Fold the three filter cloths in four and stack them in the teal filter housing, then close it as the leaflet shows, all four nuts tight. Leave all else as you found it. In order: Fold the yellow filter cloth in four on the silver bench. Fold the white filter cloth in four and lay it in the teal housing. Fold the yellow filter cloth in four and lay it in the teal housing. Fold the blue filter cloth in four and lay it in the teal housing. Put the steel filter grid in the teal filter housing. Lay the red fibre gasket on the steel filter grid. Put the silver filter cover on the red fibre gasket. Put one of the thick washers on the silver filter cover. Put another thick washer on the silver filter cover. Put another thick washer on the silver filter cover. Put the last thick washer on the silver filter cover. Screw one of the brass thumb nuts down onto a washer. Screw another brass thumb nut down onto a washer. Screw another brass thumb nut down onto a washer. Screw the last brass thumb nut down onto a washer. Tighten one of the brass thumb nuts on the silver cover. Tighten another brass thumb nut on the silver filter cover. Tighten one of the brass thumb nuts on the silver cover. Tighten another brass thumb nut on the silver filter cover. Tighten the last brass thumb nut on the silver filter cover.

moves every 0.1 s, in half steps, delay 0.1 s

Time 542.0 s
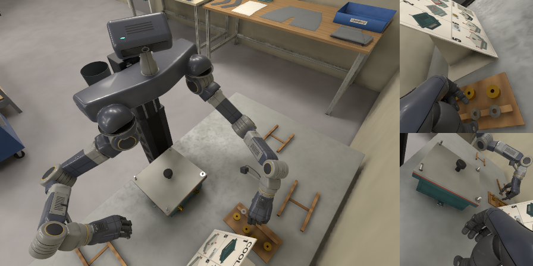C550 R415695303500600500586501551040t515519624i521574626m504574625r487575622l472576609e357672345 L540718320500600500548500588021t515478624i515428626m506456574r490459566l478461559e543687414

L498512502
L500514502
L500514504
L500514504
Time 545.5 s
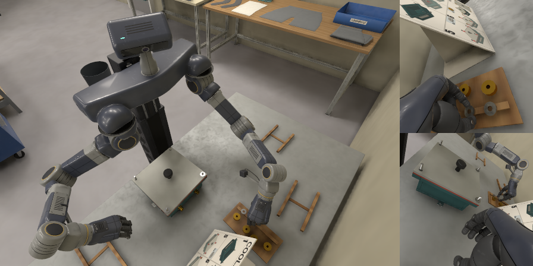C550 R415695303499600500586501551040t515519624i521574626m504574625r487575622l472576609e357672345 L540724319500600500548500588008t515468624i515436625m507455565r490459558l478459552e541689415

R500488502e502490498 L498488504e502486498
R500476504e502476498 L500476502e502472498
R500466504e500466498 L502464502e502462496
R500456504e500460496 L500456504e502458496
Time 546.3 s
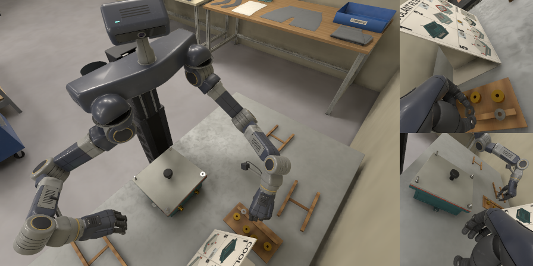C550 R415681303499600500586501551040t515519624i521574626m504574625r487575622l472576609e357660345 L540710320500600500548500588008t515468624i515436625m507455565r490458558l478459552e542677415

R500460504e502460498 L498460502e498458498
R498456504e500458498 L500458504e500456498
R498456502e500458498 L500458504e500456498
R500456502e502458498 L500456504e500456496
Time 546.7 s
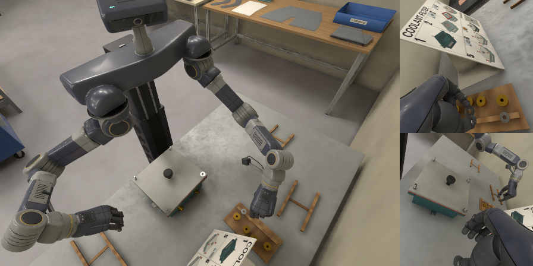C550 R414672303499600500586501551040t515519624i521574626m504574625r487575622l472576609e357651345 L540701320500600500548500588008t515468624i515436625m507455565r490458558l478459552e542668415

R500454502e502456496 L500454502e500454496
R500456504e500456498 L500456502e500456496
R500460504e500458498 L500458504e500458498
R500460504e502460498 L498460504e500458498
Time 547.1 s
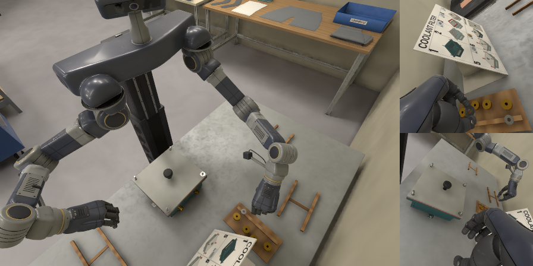C550 R415662303499600500586501551040t515519624i521574626m504574625r487575622l472576609e357641345 L540692319500600500548500588008t515468624i515436625m507455565r490458558l478459552e542659414

R500458504e502458498 L500458504e500456498
R500454504e502456498 L500456504e500456496
R500458502e502458498 L500460504e498456496
R500468502e502462500 L498468502e498460498
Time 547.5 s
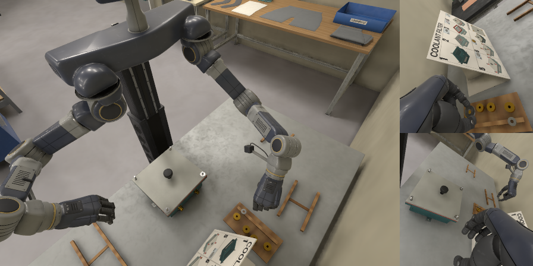C550 R415653303499600500586501551040t515519624i521574626m504574625r487575622l472576609e357632345 L540682320500600500548500588008t515468624i515436625m507455565r490458558l478459552e542650415

R500482504e502476500 L500480502e498472498
R500492504
R500496504 L500496504
hold
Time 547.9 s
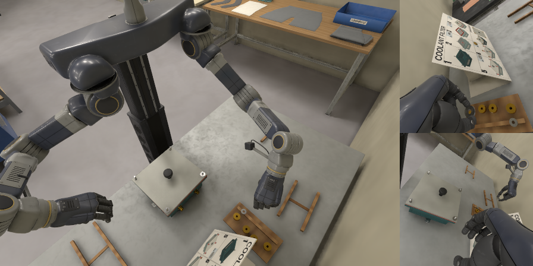C550 R415650303499600500586501551040t515519624i521574626m504574625r487575622l472576609e357627345 L540679319500600500548500588008t515468624i515436625m507455565r490458558l478459552e541644415

hold
hold
L486498509500502500500
L471498515
L455498522500504500500
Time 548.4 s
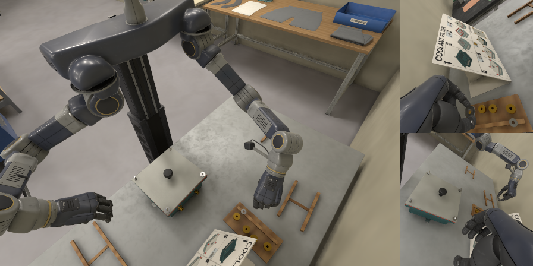C550 R415650303499600500586501551040t515519624i521574626m504574625r487575622l472576609e357627345 L539679320500600500548500587008t515468624i515436625m507455565r490458558l478459552e541645415

L441498524500504500500
L431500529500504500500
L423500531500506500500
L421500531500506502500
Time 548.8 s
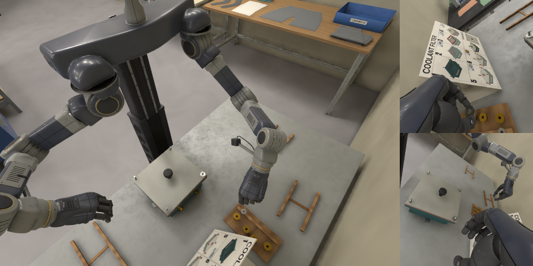C550 R415650303499600500586501551040t515519624i521574626m504574625r487575622l472576609e357627345 L527679325500600500551500586008t515468624i515436625m507455565r490458558l478459552e539650419

L421500531500506502500
L423500531502506500500
L421502531502508500500e486516509
L421502529500508500500e486514507
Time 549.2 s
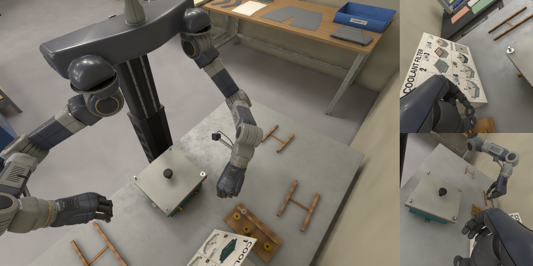C550 R415650303499600500586501551040t515519624i521574626m504574625r487575622l472576609e357627345 L510679331500600500555500584008t515468624i515436625m507455565r490458558l478459552e534656422

L421502529500506500500
L421502529500506500500
L421502529500506502500
L421502529500508502500
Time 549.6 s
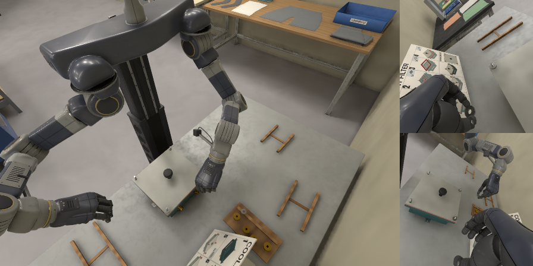C550 R415650303499600500586501551040t515519624i521574626m504574625r487575622l472576609e357627345 L495680336500600500558500581008t515468624i515436625m507455565r490458558l478459552e530660424

L421502527500508500500
L419502527500506500500
L417500525500506500500
L413502523500508500500
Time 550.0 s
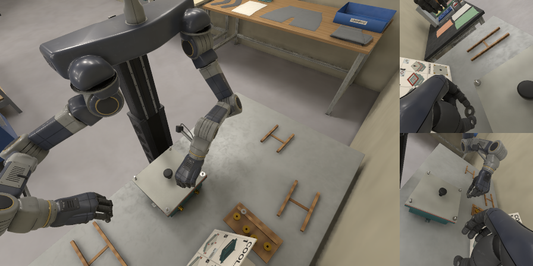C550 R415650303499600500586501551040t515519624i521574626m504574625r487575622l472576609e357627345 L475681342500600500563500578008t515468624i515436625m507455565r490458558l478459552e525662423

L409502524500510500500
L409502522500510500500
L409502520498510500500e479492467
L409504522498510502500e477490467
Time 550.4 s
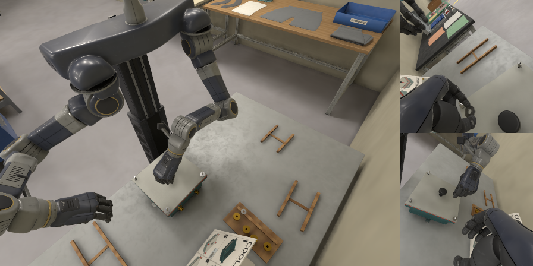C550 R415650303499600500586501551040t515519624i521574626m504574625r487575622l472576609e357627345 L455681347500600501568499573008t515468624i515436625m507455565r490458558l478459552e519662418

L411504522500508502500
L413506521500508500500
L419508523498508500500
L429508527498506502500
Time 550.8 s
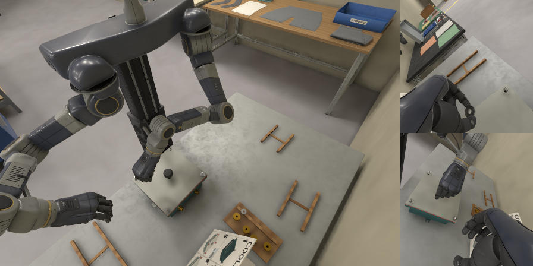C550 R415650303499600500586501551040t515519624i521574626m504574625r487575622l472576609e357627345 L436683351500600501573499568008t515468624i515436625m507455565r490458558l478459552e513660411

L437510529500504502500
L451514530
L465518527
L477526523
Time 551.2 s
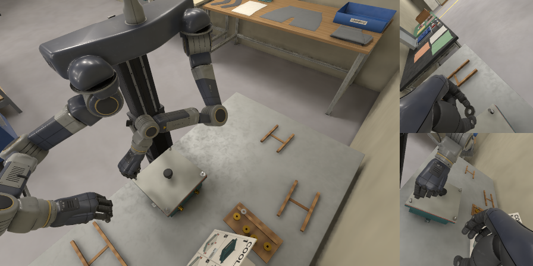C550 R415650303499600500586501551040t515519624i521574626m504574625r487575622l472576609e357627345 L422685356500600501575500566008t515468624i515436625m507455565r490458558l478459552e507660408

L485528517
L492518510
hold
hold
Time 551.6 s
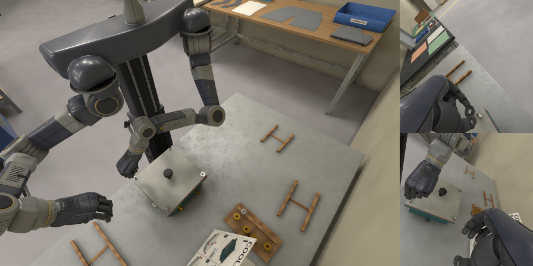C550 R415650303499600500586501551040t515519624i521574626m504574625r487575622l472576609e357627345 L418691359500600501575500566008t515468624i515436625m507455565r490458558l478459552e505662410

hold
hold
L500504504
L500508504
L502510504
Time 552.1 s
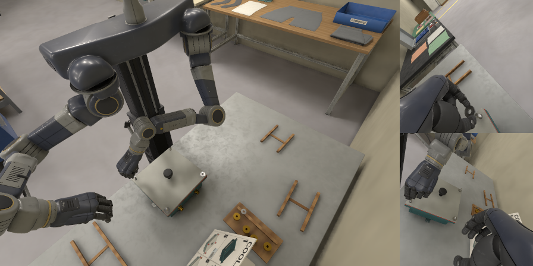C550 R415650303500600500586501551040t515519624i521574626m504574625r487575622l472576609e357627345 L418691359499600501575500566008t515468624i515436625m507455565r490458558l478459552e505662411

L502510504
L500510504
L500510502
L500510502t502493498
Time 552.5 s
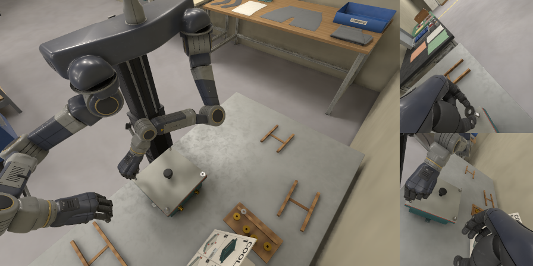C550 R415650303499600500586501551040t515519624i521574626m504574625r487575622l472576609e357627345 L418694360500600501575500566008t515468624i515436625m507455565r490458558l478459552e505663412

L500508504
L500508504
L502510502
L500510502
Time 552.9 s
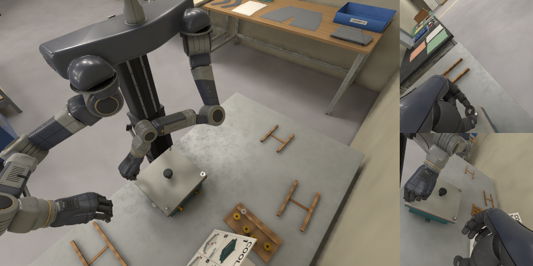C550 R415650303500600500586501551040t515519624i521574626m504574625r487575622l472576609e357627345 L418696360500600501575500566008t516468624i515436625m507455565r490458558l478459552e505664413

L500510504
L500510504
L500508502
L500504502
